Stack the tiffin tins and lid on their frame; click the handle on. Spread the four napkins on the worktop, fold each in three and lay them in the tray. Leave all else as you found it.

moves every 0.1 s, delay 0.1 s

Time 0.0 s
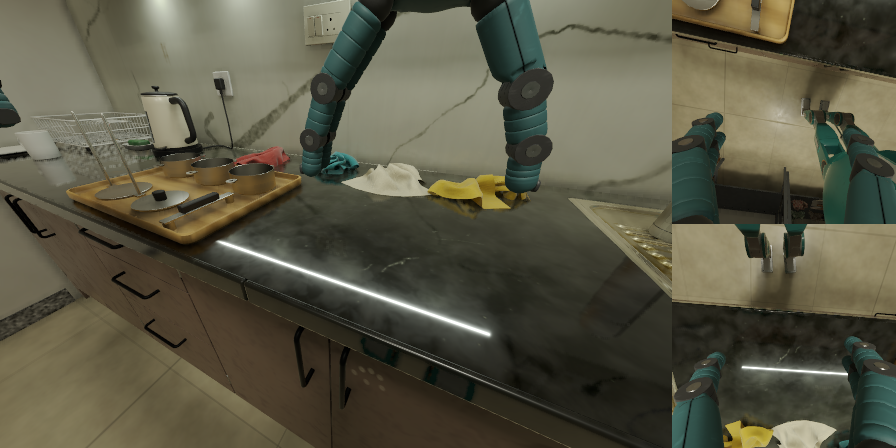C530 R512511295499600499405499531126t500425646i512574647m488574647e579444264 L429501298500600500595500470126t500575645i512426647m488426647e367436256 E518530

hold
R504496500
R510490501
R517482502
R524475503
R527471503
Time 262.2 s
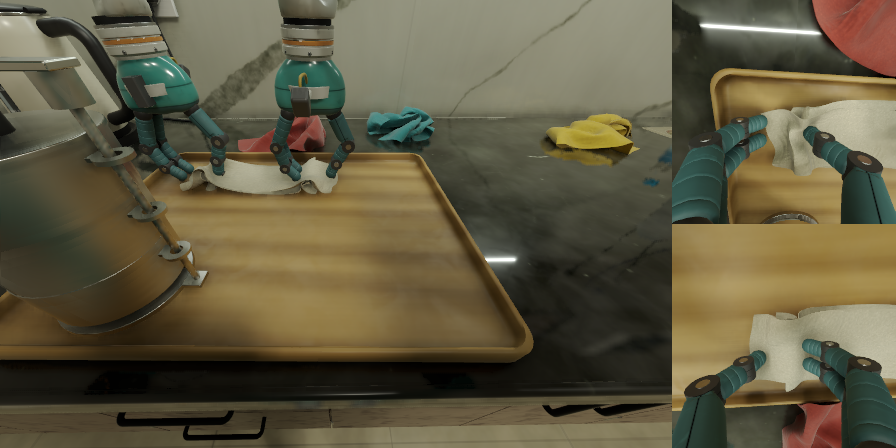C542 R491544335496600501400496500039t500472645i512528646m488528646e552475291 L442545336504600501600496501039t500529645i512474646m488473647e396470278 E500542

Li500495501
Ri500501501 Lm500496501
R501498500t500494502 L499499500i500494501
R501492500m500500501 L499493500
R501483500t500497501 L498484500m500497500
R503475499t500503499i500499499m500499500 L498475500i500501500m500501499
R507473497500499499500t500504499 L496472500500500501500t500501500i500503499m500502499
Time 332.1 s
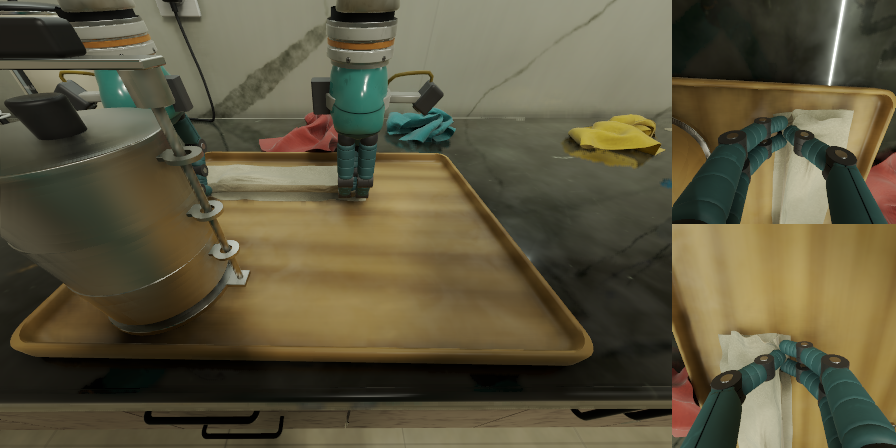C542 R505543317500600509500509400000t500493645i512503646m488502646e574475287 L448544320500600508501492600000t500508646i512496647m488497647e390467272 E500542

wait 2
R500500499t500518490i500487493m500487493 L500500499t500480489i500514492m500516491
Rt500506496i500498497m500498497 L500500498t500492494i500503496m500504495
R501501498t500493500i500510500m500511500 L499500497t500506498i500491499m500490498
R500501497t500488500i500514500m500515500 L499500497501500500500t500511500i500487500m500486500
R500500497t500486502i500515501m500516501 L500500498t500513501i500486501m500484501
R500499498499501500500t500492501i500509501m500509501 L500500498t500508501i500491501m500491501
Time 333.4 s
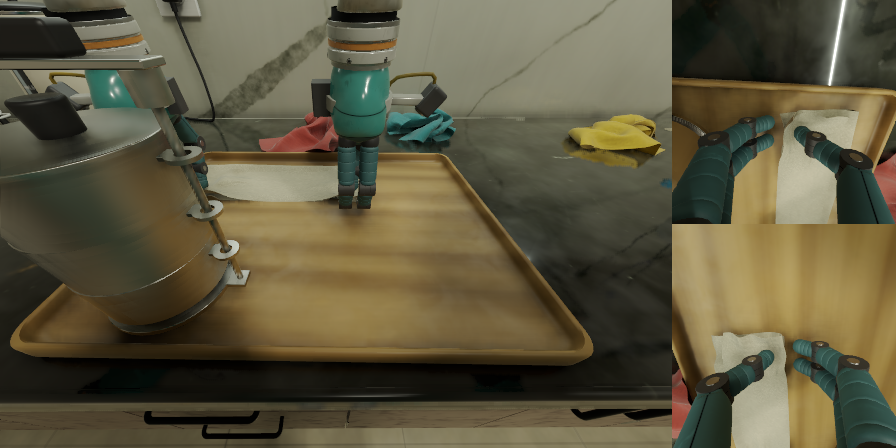C542 R505543316500600508499508400020t500481645i512518646m488518646e575475287 L448543318500600509501491600021t500520645i512482646m488481646e389466271 E500542

hold
R500495500 L500496500
R500489500499500500500 L500491500499500500500
R501484501498500500500 L500485501498500500500
R503480502498500500500 L500482502
R507475505498500500500 L502478503498501500500
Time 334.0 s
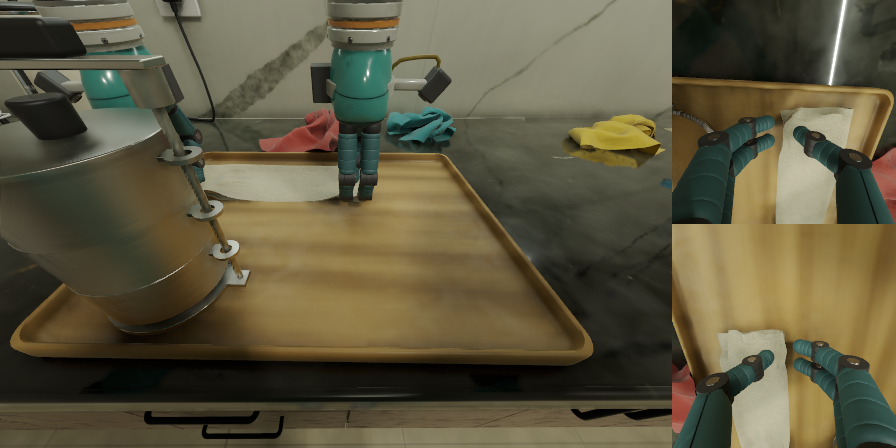C542 R505538316500600507499507400020t500481645i512518646m488518646e575473287 L448540318500600508500492600020t500519645i512482646m488482646e389464271 E500542

R512474508498500500500 L503474505497501500500
R517475511498500500500 L504473509497500500500
R521476513498500500500 L506474512498500500500
R522477514498500500500 L506475512498500500500
R522478514498500500500 L506475512498500500500
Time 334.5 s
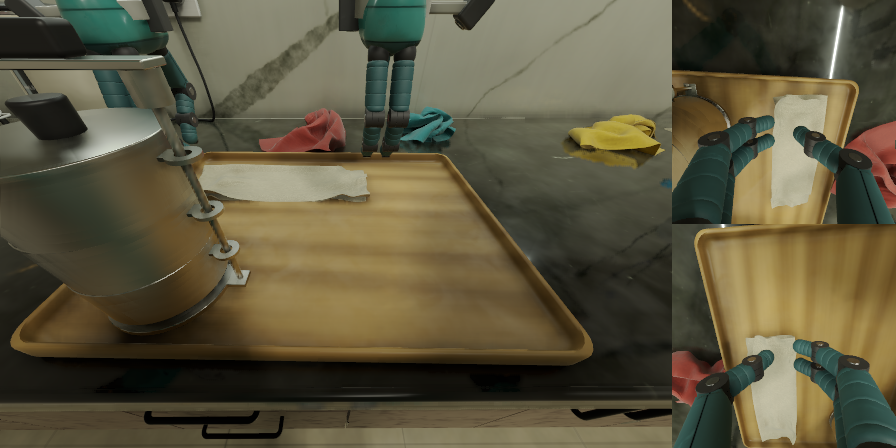C542 R513525320500600503499503400020t500481645i512518646m488518646e580466287 L450526322500600503501497600020t500519645i512482646m488482646e392459274 E500542

R519480512498500500500 L506478511498500500500
R515484510 L504482509
R511488507499500500500 L503487507499500500500
R508491505 L502491505
R504495503 L501495503
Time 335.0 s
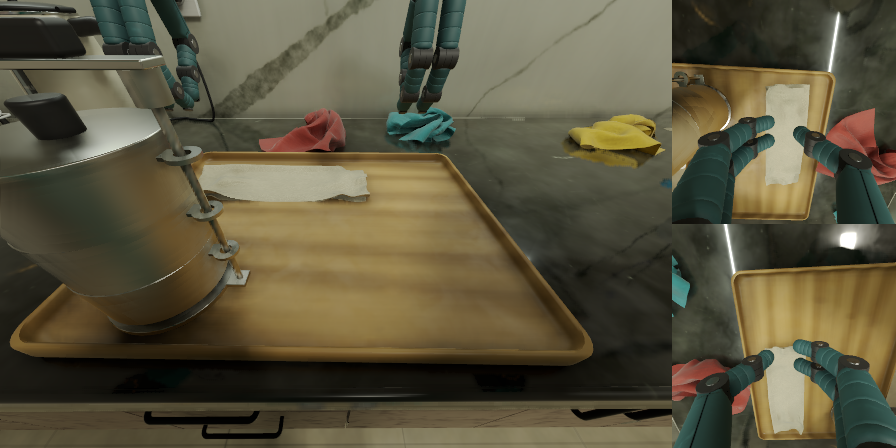C542 R522515326500600500499500400020t500481645i512518646m488518646e585461285 L453515327501600500501500600020t500519645i512482646m488482646e397455277 E500542

hold
hold
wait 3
L500501500
hold
hold
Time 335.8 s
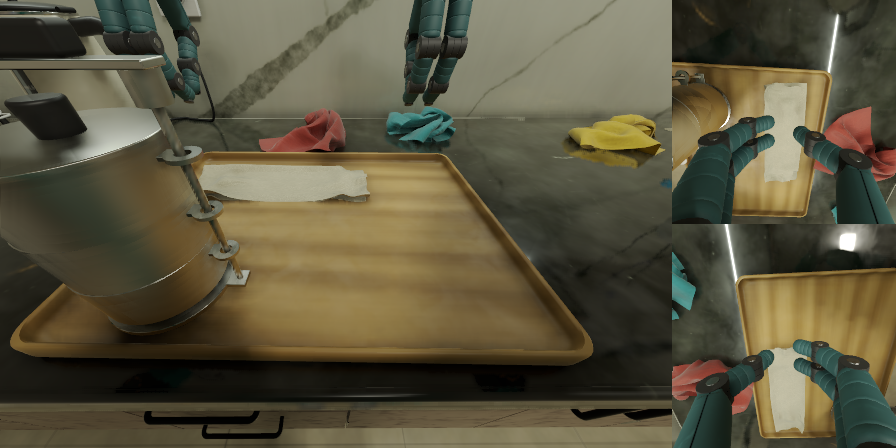C542 R523514327500600500499500400020t500481645i512518646m488518646e585460285 L453514328501600500501500600020t500519645i512482646m488482646e397454277 E500542

hold
B500499500
B500497500
B501494500
B502491500
B502488500
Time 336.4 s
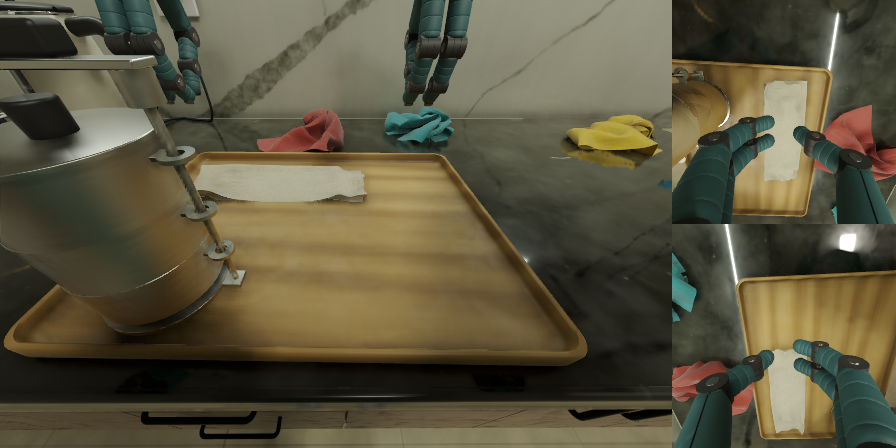C542 R523514327500600500499500400020t500481645i512518646m488518646e585460285 L453514328501600500501500600020t500519645i512482646m488482646e398454277 E500542

B502485500
R501500500 B502481499
B503479499
B503477500
B504474500
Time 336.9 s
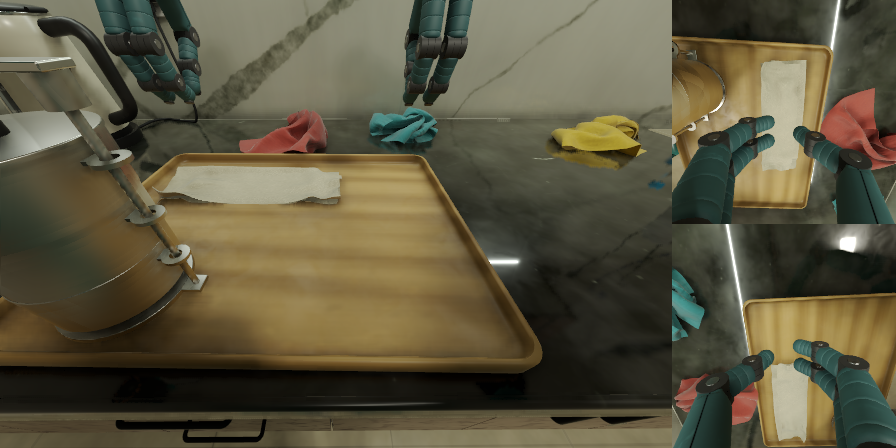C542 R524514329500600500500500400020t500481645i512518646m488518646e586461288 L454514330501600500500500600020t500519645i512482646m488482646e398455279 E500542

B504472499
B504470499
B504468499
B505466500
B505465500
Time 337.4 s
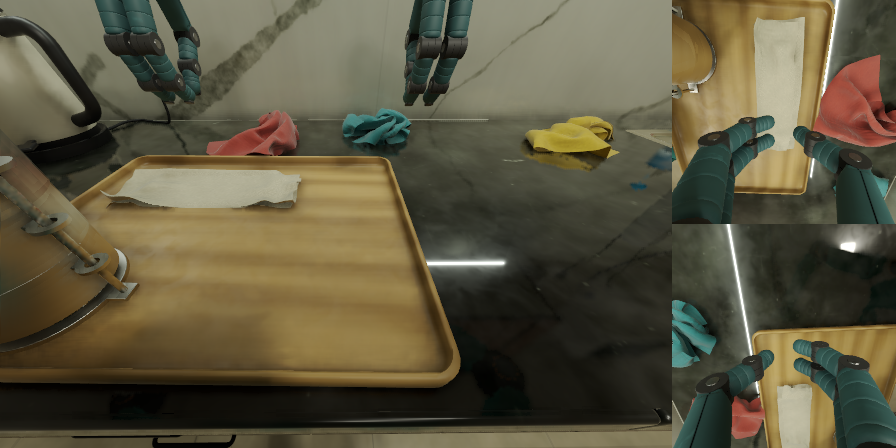C542 R526513325500600500498500400020t500481645i512518646m488518646e586460282 L456513326501600500502500600020t500519645i512482646m488482646e398454276 E500542

B505464499
B505463499
B506462499
B506461499
B505461499
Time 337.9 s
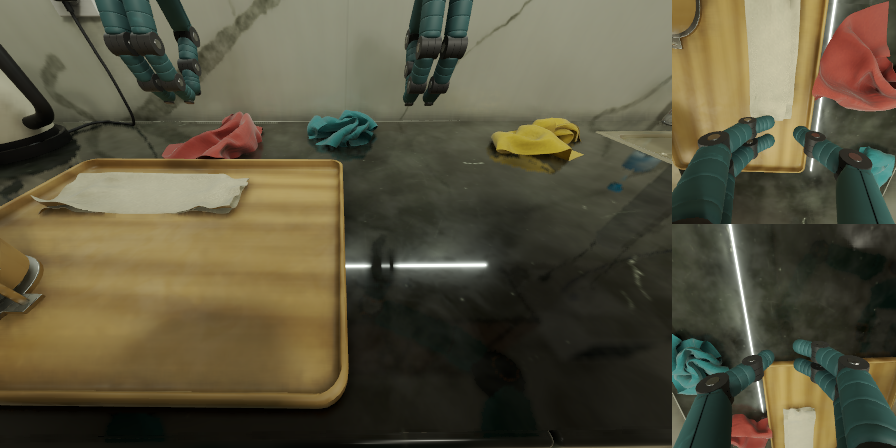C542 R527513328500600500499500400020t500481645i512518646m488518646e587460285 L457514329501600500501500600020t500519645i512482646m488482646e399454278 E500542

B505462500
B505462500
B505463499
B505463499
B505464499
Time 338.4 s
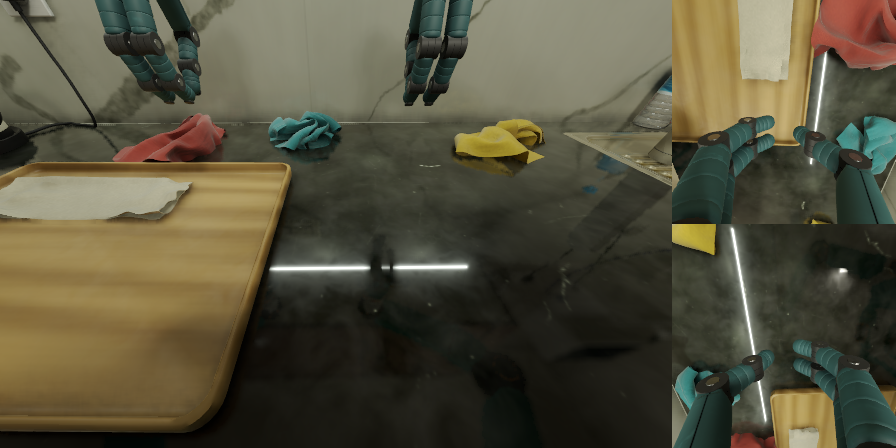C541 R526514325500600500499500400020t500481645i512518646m488518646e585461283 L456514326501600500501500600020t500519645i512482646m488482646e398455275 E500542

B505466500
B505468500
B505469499
B504471499
B503474499
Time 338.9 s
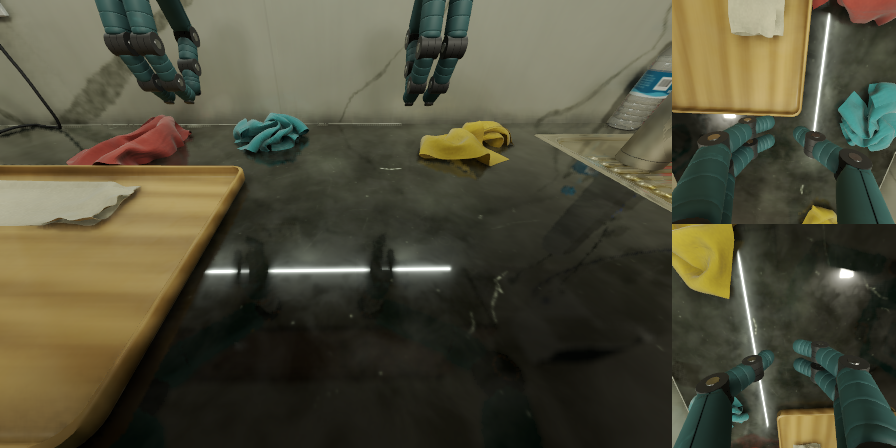C542 R526516328500600500500500400020t500481645i512518646m488518646e586462286 L456516329501600500500500600020t500519645i512482646m488482646e399456277 E500542

B503476500
B503478500
B503481500
B503484499
B502487500
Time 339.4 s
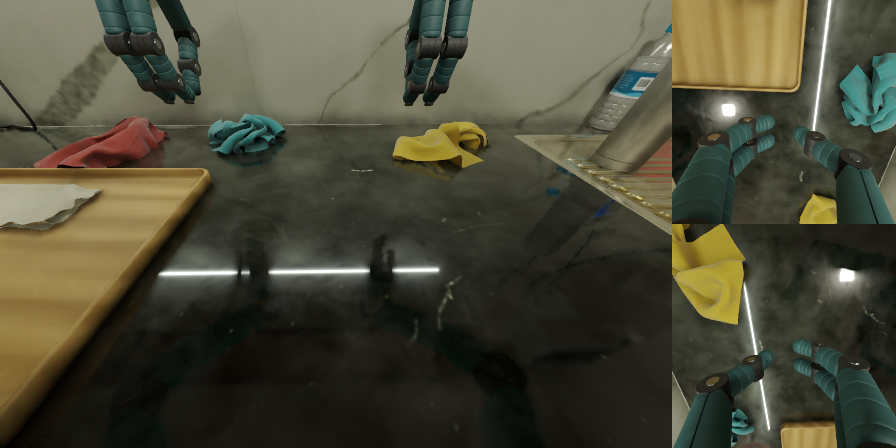C542 R525515327500600500499500400020t500481645i512518646m488518646e586462285 L455515328500600500501500600020t500519645i512482646m488482646e398456277 E500542

B501490500
B501493500
B501496500
hold
hold
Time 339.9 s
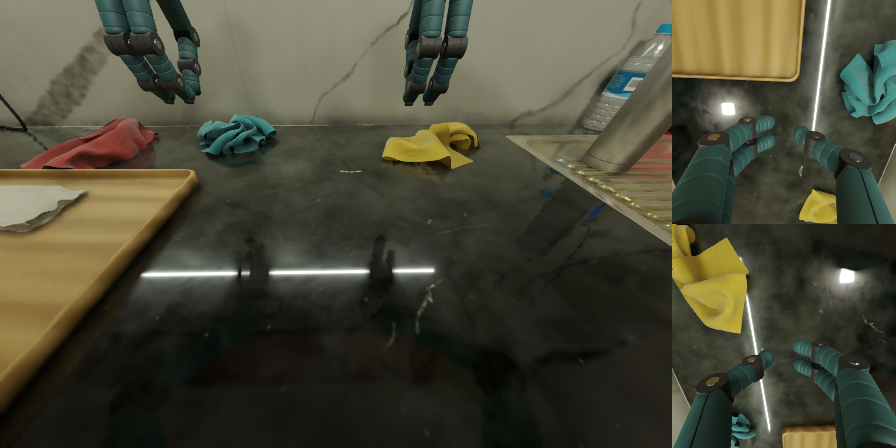C542 R525515327500600500499500400020t500481645i512518646m488518646e586462285 L454515328500600500501500600020t500519645i512482646m488482646e398455278 E500542

hold
hold
hold
R504501503t500497500i500503500m500503500
R508503506500499500500
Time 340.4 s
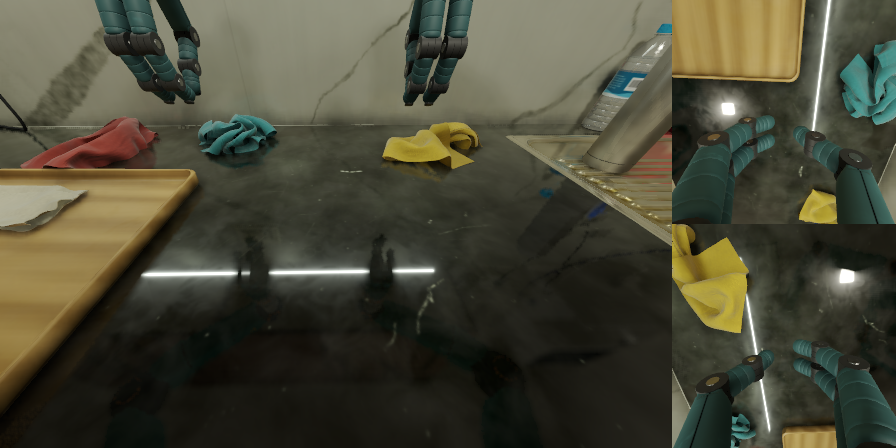C542 R525515327500600500499500400020t500481645i512518646m488518646e586462285 L454515328501600500501500600020t500519645i512482646m488482646e399455278 E500542

R513505509500498500500t500498500
R516508511500497500500
R520510514500497500500
R524512517500497500500
R526513518499497500500
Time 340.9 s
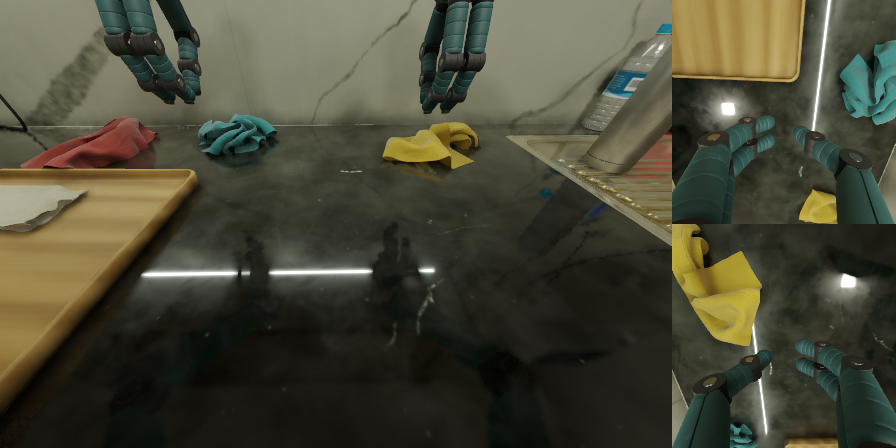C542 R532518333500600500503500400026t500478646i512521646m488521646e589463284 L454515328501600500501500600020t500519645i512482646m488482646e399455278 E500542

R526513518499496500500
R526513518500496499500
R525513518500497499500
R525513518500497500500
R525513518500496500500
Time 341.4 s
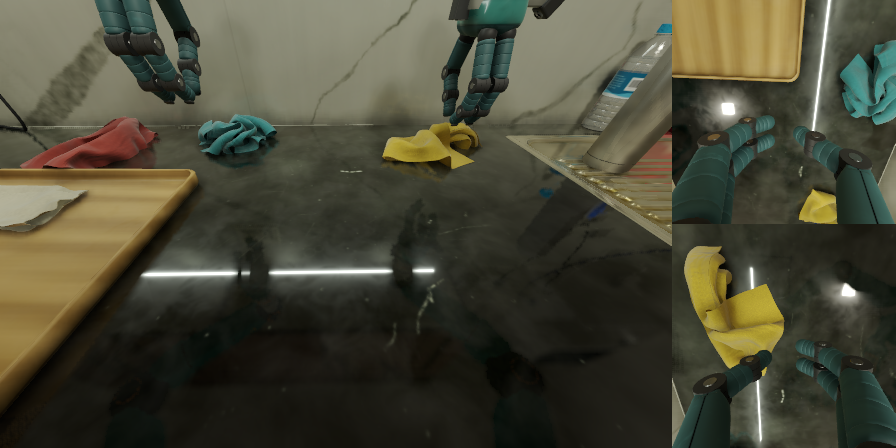C542 R548526344500600499510499400026t500478646i512521646m488521646e591467283 L454515328501600500501500600020t500519645i512482646m488482646e399455278 E500542

R525513518500496500500
R523514517500497500500
R515520514500498499500
R507525511
R502525508
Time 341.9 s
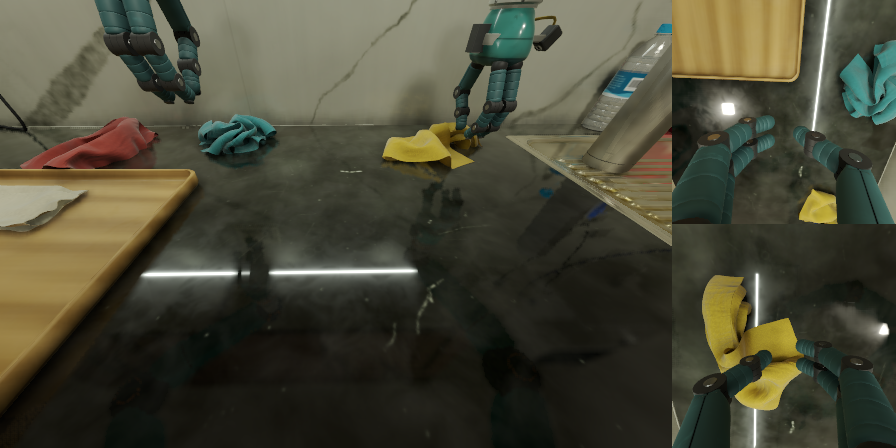C542 R559536352500600498515498401026t500478646i512521646m488521646e587471284 L454515328501600500501500600020t500519645i512482646m488482646e398455278 E500542

R500522506
R498517504
R499512503
R500507502
hold
